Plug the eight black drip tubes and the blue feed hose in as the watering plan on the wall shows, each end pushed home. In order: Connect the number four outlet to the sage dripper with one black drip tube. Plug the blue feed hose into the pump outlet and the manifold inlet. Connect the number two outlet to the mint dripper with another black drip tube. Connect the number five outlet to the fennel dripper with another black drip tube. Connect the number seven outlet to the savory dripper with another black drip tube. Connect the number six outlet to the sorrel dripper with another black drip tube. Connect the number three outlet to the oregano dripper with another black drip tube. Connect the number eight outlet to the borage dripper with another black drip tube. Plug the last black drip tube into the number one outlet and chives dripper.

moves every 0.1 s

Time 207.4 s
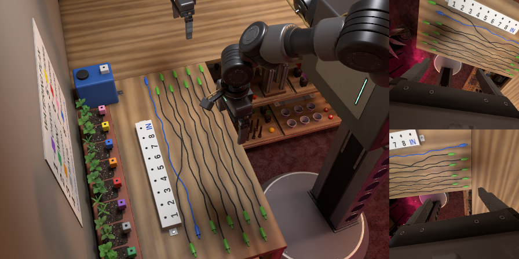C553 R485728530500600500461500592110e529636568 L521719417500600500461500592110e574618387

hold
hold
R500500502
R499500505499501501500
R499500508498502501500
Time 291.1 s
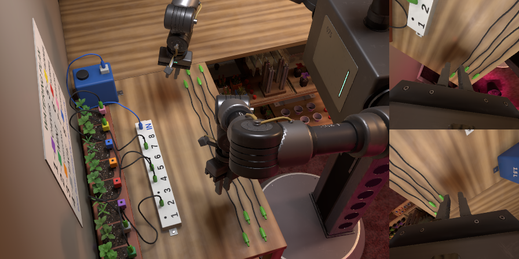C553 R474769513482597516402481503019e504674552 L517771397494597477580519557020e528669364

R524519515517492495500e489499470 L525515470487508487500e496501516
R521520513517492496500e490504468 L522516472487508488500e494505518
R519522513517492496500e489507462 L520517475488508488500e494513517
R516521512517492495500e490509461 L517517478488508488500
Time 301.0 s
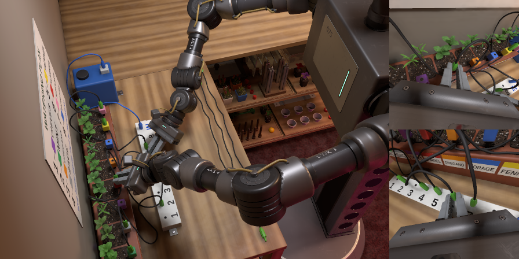C553 R457790440447561441425499567011e504715536 L439766404423561520525499597012e531692351

R501496501 L500497501
hold
hold
R501497501500500500510 L501497501500500501510
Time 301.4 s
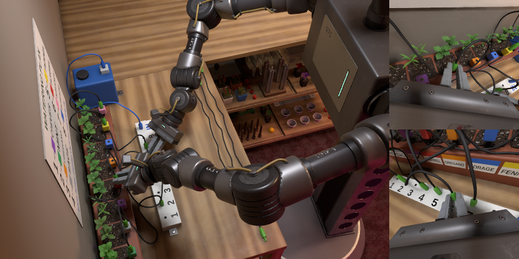C553 R457790440448562441425499566011e504715536 L439766404424562520525499597012e531691352

R501497501500500501508 L501497501500500501508
hold
R502499501500500500500
R502499502 L503500499
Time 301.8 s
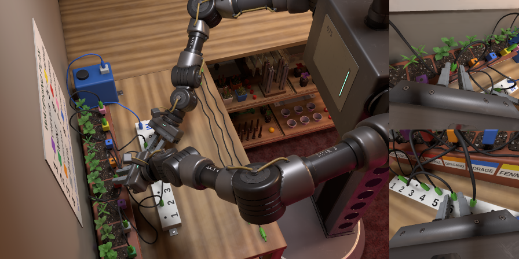C553 R458789440447561441425499566019e504714536 L439765405424561520525500597020e531691352

R509489512502499499500 L516492495498502498500
R518478524505497499500e499473527 L531482493496503496500
R522473530510494498500 L538479493492505493500
R522477531514493496500 L538485496489507489500e505465495
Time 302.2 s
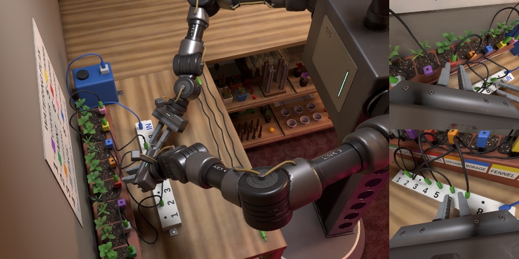C553 R463782448450566444423496563019e503706544 L449760403428566519529503596020e534684345

R518481532517492495500 L535491497488508487500e501465504
R516484535518492495500 L535496497487508487500
R516485537518491495500 L537499496487509487500
R517485538517491495500 L539498497487509487500
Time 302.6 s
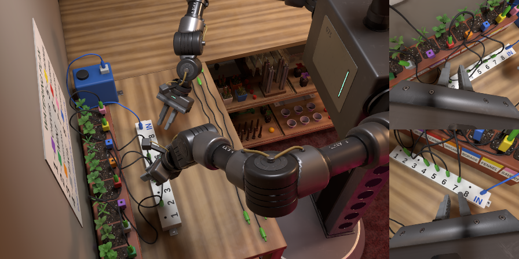C553 R469775462460580456416486552019e503690549 L463757402443581515541513590020e535671347

R517486540517492495500e503464506 L541499497487508487500e500476511
R516489542518492495500 L541502498487508487500e499478514
R515491544518492495500 L542505497487509487500e498482515
R515494544518492495500 L542507497487508487500e497486516
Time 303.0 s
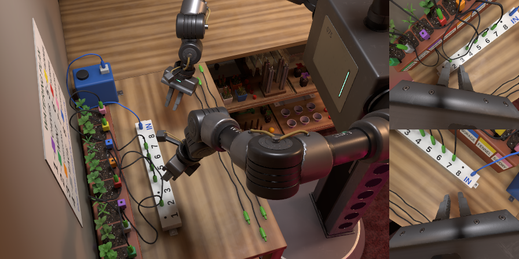C553 R475769479469591472409480538019e504677552 L480758402459591506554519582020e535663351

R515496545518491495500 L542509496487508487500e496488518
R514498545517492495500 L542510497488508488500e495491520
R514500546518492495500 L541512496487509488500
R513503545518492495500e502495503 L540513496487509487500
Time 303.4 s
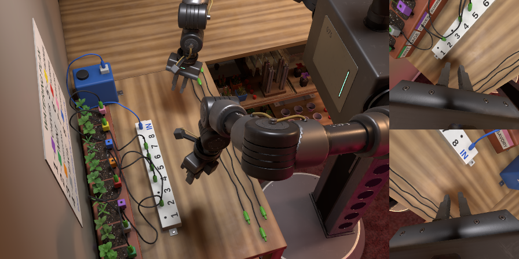C553 R480768495475596489405478524019e506669555 L495761401474596495565521573020e532659359

R512505544518491495500e501503504 L540515496487508487500
R511508543517492495500 L538516495488508487500
R510510542517492496500 L536518495488508488500
R510512541517492496500 L535519495488508488500
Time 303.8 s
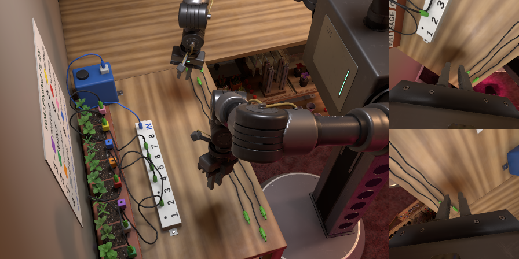C553 R484771515481597513402480505019e507670556 L512768399492597479579519559020e529661369

R510514538517491495500 L533520495487508488500
R509515536518492495500e493505487 L531520495487509487500
R507516533517492496500e491505480 L527520496488508487500
R506517530517492496500e490508477 L525521495488508488500
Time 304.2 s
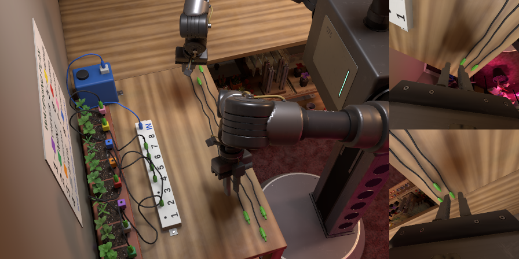C553 R487776529484594531401486491019e504673551 L524775398504593465587514547020e524669381

R505518526517492496500 L522521495488508488500
R504519522517492496500 L519520495488509488500
R503518517516492496500 L513518497488508489500e499526537
R502517512514493497500 L509517497490507491500e501523533
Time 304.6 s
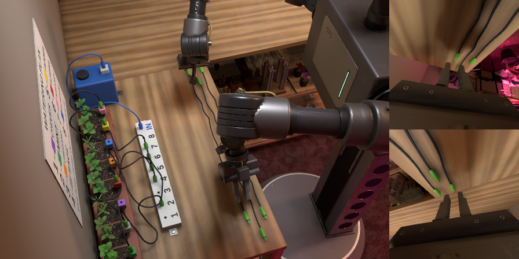C553 R489785540483583553403496475019e500680541 L533784396516583447594504534020e522680395

R502513507509496498500 L506513498494504494500
R501510503504498499500 L503510499497502497500
R501505501 L501506499
hold
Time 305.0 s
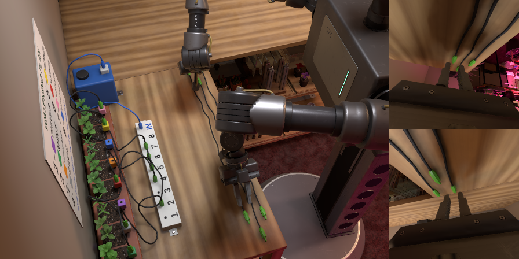C553 R489789542482579559404500471019e499686535 L535789396519579441596500529020e523685401

R500500500 L500500500
hold
hold
hold
R498508506 L502508494
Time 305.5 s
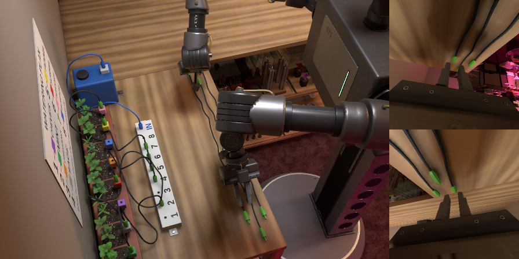C553 R489789542482579559404500471019e499686535 L535789396518579441596500530020e522685401

R497516513500501500500 L504517489
R496520516 L504520486
R496517513 L503517487
R498512509 L503512491
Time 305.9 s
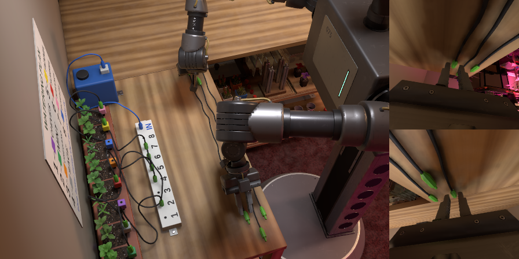C553 R487796547483579559404500472019e500691539 L536796391518579441596500530020e522691398

R500507505 L502507495
L501503498
hold
hold
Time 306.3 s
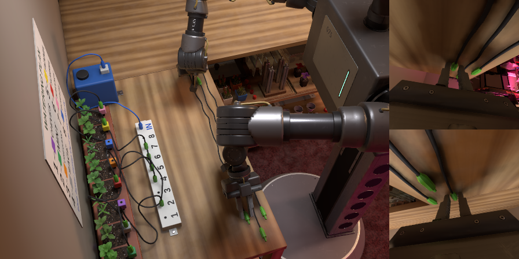C553 R487798549483579559404500472019e500692540 L537798389518579441596500530020e522693397

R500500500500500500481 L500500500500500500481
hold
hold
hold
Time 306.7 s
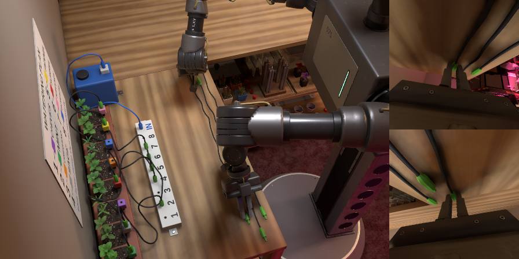C553 R487798549483579559404500472012e500692540 L537798389518579441595500530012e522693397

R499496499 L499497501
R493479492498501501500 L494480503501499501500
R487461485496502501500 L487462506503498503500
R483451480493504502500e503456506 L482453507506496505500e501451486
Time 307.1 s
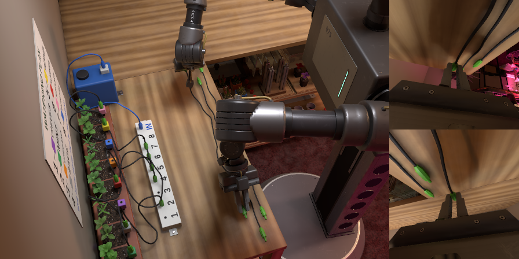C553 R485790546483580557404499473011e500686541 L534790391518580443595501531012e522686395

R481452477490505503500e506455510 L480453506507495507500
R479454475488506503500 L477454506509494508500
R476456473488506503500 L474454506509494509500
R475458471488506503500 L471457505510493510500
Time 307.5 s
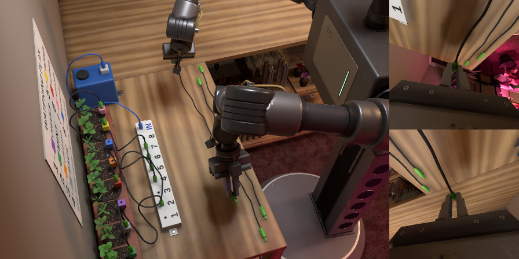C553 R475769534484589544402491483011e503669545 L523769394511589455591509540012e525665386

R474460469488506503500 L470459504510493510500
R473462467487506503500 L467460504511493510500
R472463466487506503500 L465462505511493511500
R472466464487506504500e503482491 L464466504511492511500e514475477
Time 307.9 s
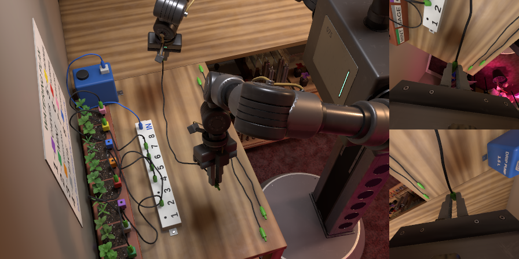C553 R466755522484594530401486492011e505660545 L511755395502595468586515549012e531651374

R471467462487507504500e501484487 L463468504511492511500e514479479
R471470460487507504500e500489485 L463473504512492511500e512486479
R471472458486507504500e499492485 L464478504512492512500
R472474455486507504500 L465483504512492512500
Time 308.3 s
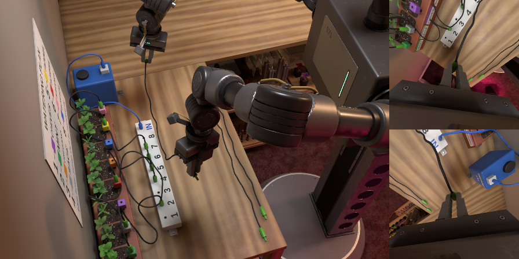C553 R453741503481598511402480507011e505655538 L494742396487598484575520563012e536645366

R472476454485507504500 L467487505511492512500
R473480452485507504500 L469492505511492512500
R474483450485507504500 L471496505512492512500
R475486448484508504500 L474500506512492512500
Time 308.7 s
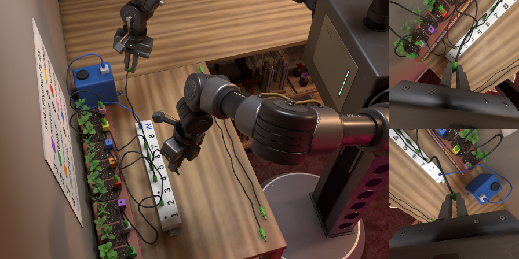C553 R443733483477597493405479521011e504655529 L481739398472596497563521575012e538647358

R477488446483508505500 L476505506512492512500
R479492445483508505500 L479509507512492512500
R481496446483508505500 L481513508512493512500
R485501448482508505500e494516488 L484517508511493511500
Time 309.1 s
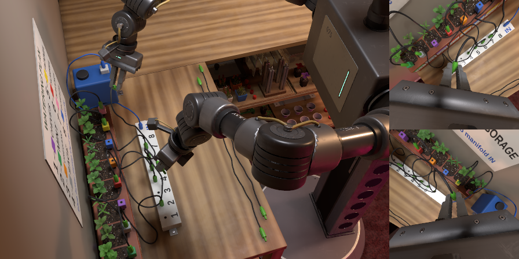C553 R435730460470592473409481537011e502660521 L473743400456589508551518584012e537655351

R488505449482509505500 L486521508511492511500e498526486
R491508452483509505500 L489523508512492512500e498529486
R493513455483508505500 L492526508512492512500e499532485
R495517457482508505500 L494530508512493512500
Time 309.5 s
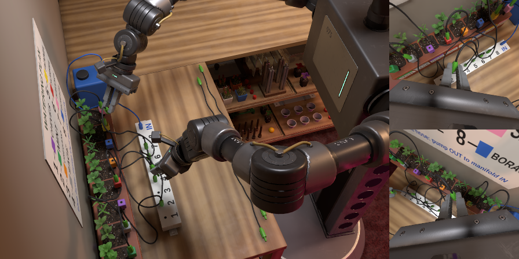C553 R432734440461581456416487552011e500669517 L468753403440579515538512592012e537667346

R497521461482508505500 L495532507512493512500
R499524466482509505500 L497534507512492512500
R500527471483508505500 L499535506511492511500e503548490
R502532477486507504500 L501538506509494509500e502544496
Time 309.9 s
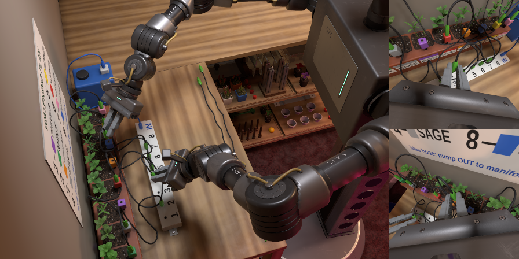C553 R432743428452568445422496563011e498684518 L467766406428567519528503596012e537685341

R502534482490505503500 L502538504506497506500
R503532489 L503533503
R502525495498501501500 L502524502
R501515499 L502514501500500500500
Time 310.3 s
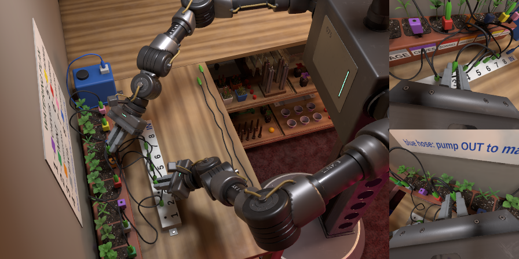C553 R432756422448562441425500566011e498697517 L467780407424562520525500597012e538698341

R501508500 L502506501
L501501501
hold
hold
R503502504 L500500501501500503500
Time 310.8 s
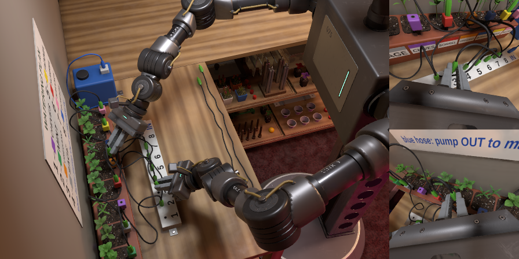C553 R433757422448562441425500566011e499698516 L468781407424562520525500597012e538700341

R506504507e500499510 L500501501502500506500e506515495
R507507507499500500500e500502509 L501503501502500509500e510524492
R505509503 L500503500503500510500
R502511501 L500505500503500510500
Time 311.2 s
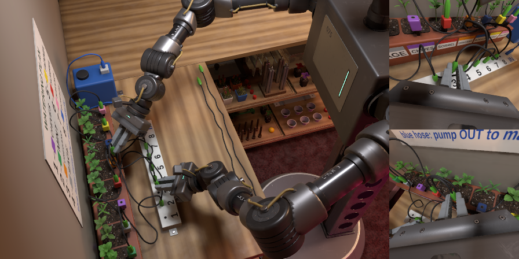C553 R435760425448561441425500566011e499699519 L468781408418553521525500597012e541707339

R500510500 L500506499503500509500e508525499
R497507498 L501507500502500507500e509525499
R496502495 L500506500501500505500e508520499
R496500494 L500505500
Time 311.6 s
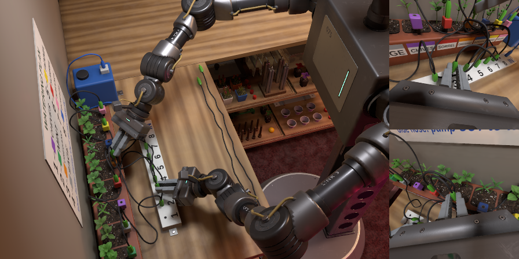C553 R434763424448561441425501566011e499701518 L468784408413544522525500597012e544716339

R497500496 L501504500
hold
hold
hold
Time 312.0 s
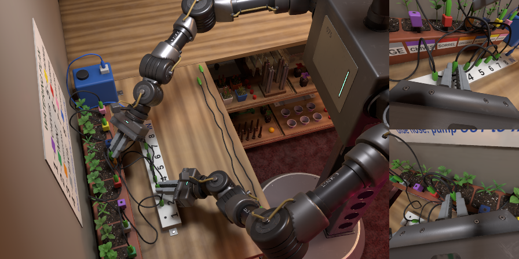C553 R433763423448561441425501566011e499701516 L468785408413544522525500597012e544718339

R500501500 L500502500
R500502500 L500504500e504508499
R500504499 L500506500e506512499
R500504500 L500506500e506512499
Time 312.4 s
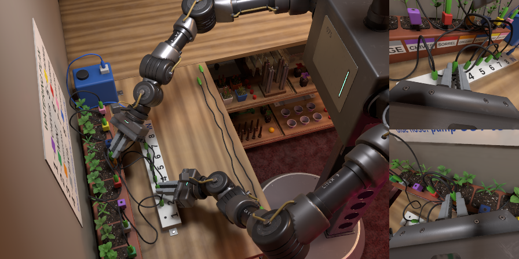C553 R433763423448561441425501566011e499702516 L468786408413544522525500597012e545720339

R500506500 L500507500
R500508501 L501509500500500500500
R500508501 L501508501
L500507501
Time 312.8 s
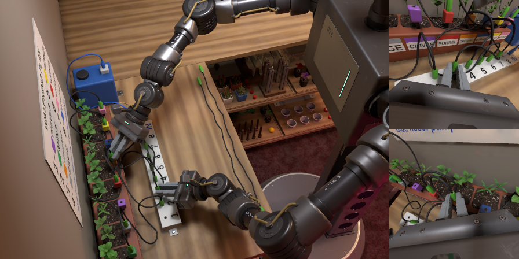C553 R433764422447560440425500566011e499704516 L467788407412542522525500597012e547723340

R500506501
hold
hold
R500513501502500498500 L501512501499501497500
R500520501504500497500 L501518501499501496500
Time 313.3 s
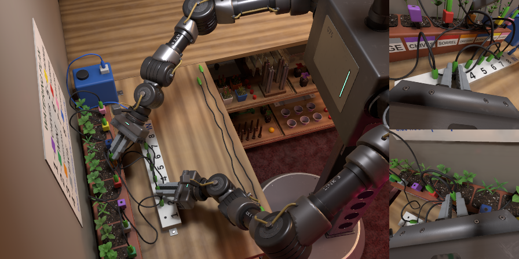C553 R433765422447560440425500567011e500704516 L468788407412542522524500597012e547723340

R500525501504500496500 L501523501499500495500
R500529501505499495500 L501526501498500493500
R500527501 L501524501
R500527501 L501525501
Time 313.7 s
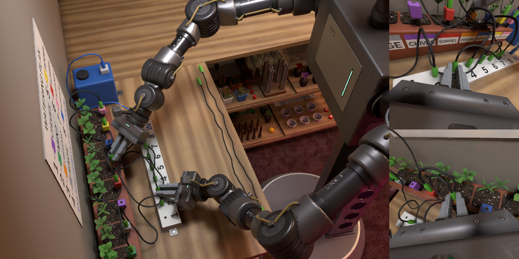C553 R433767422446560441426499567011e500705513 L468789407412542521523500597011e547725341

L501525500
R500525501 L501523500
R500513501503499496500 L501512500499502495500e498494498
R500500501501499498500 L501501500499502497500
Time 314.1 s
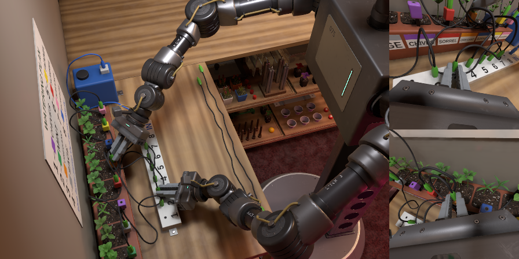C553 R433767422447560441426500567011e500705514 L468790407411541522524500597011e547725340

R501497501e498491504 L501498500
L501497500499500498500
R501497501500500500500
hold
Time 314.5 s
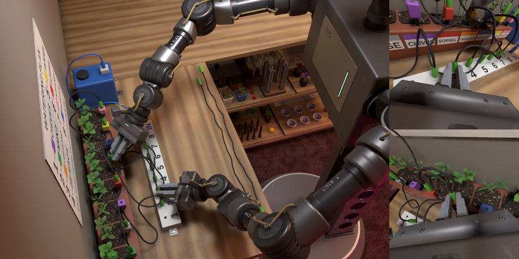C553 R433767422448562441425500566011e499704515 L468789407413543522525500597011e547723339

hold
R501497501500500500510 L501498500500500500510
R501497501500500500508 L501498500500500500508
hold
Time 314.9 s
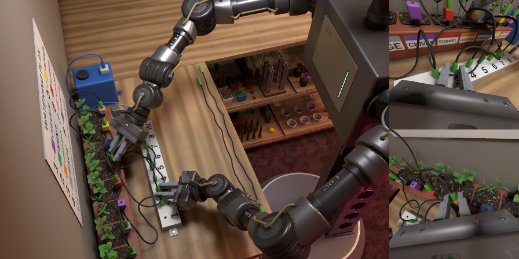C553 R433766422448562441425500566021e499703515 L468789407413543522525500597021e547723339

hold
R506496506501500500500 L508494498499501499500
R516487518503499499500 L522482495497502497500
R524481528506497499500 L531475493494503494500e506473476
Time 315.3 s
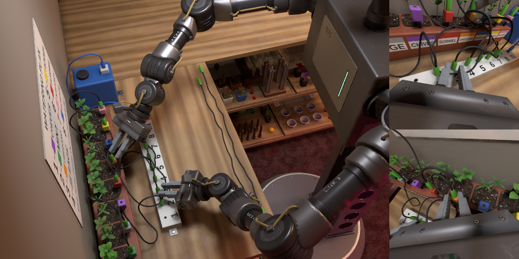C553 R435764426449563442425499566019e499701520 L471786406414546523526501597019e548720336

R527483530511494497500 L532477494491505491500e501463480
R526489530515492496500 L529481494488507489500
R524493531516492495500 L526484493487507487500
R525497532516492495500 L527486493487507486500
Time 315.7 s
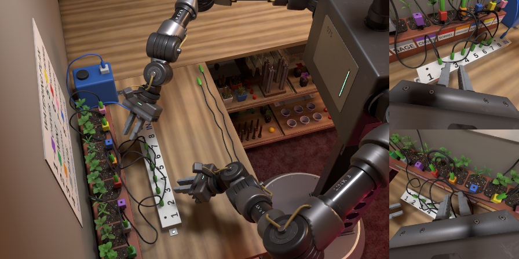C553 R446758438456574449419491558019e498690529 L484777404424561522535510593019e548704329

R527497535516492496500e502471512 L528485492486507486500e486454507
R529498538516492496500e503471512 L530486492486507487500e484453514
R530499540516492495500 L529487491486507487500e483452519
R530502540517492495500 L529490491486507486500
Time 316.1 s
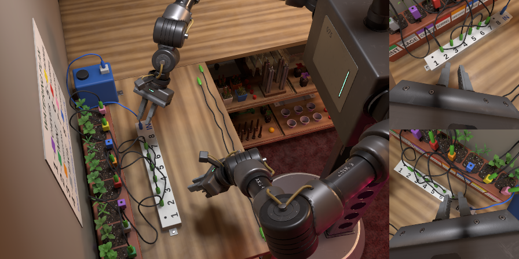C553 R457757454465586463412484545019e500679535 L496771402438577517547519586019e543686333

R529505541517492495500 L529492490486506486500
R529507541516492496500 L530494489486506486500
R530507543516492496500 L531496489486507486500
R530508544517492495500 L531498490486507487500
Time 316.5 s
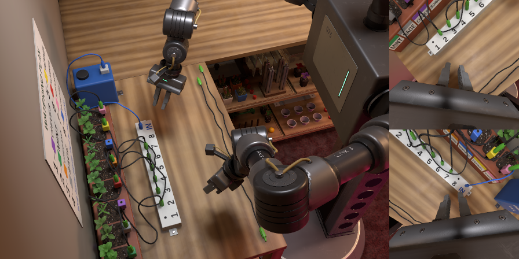C553 R468759471472594479407479531019e501673541 L508768398456589507559524577019e538673341

R529510544517493495500 L530500490487507487500
R528512543516493495500e503492505 L529502489487507486500e492482523
R528514542516492496500e502494503 L528504488486507486500
R528515543517492496500e501497502 L528505488486507487500
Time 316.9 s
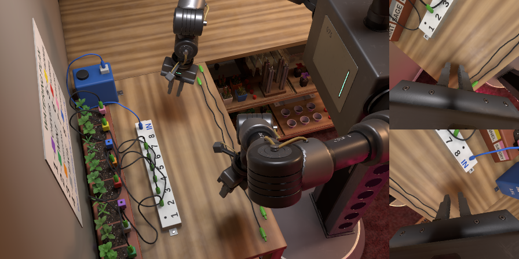C553 R479764488478598499404479516019e502670543 L520769394473596494571524566019e535666349

R527516543516492495500e500502499 L528507489487506487500
R525516540516492495500e499502497 L526509489487506487500
R523516537516492496500e497499489 L524511489487507487500
R522518536516493496500e496498484 L524513489486507487500
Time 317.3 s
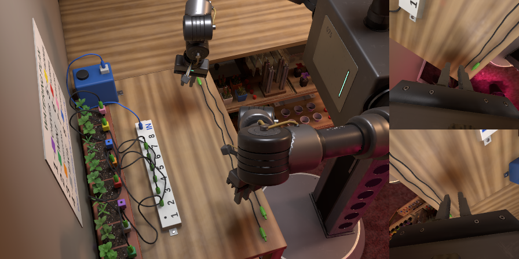C553 R488769504482597516402482502019e502670543 L530772390488597480580521556019e530666359

R520519535516493496500 L523515489487507487500
R518519532516492496500 L521516490487507487500
R517519530516492496500e493516478 L518516491487507487500
R515519526516492496500e492512469 L516517492487507487500
